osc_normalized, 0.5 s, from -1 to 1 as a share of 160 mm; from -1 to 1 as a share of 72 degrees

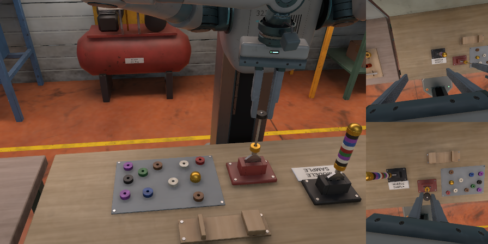R 489 -164 953, 0 0 -100, -25 -97 0, 24. L 533 112 1103, 0 0 -100, 0 -100 0, 128. Camera 1049 -417 1333, -81 10 -57, 13 99 0

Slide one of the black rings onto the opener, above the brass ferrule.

[0.001, -0.002, -0.458, 0.000, 0.000, 0.000, 0.69, 0.002, 0.000, -0.001, 0.000, 0.000, 0.000, -1.00]
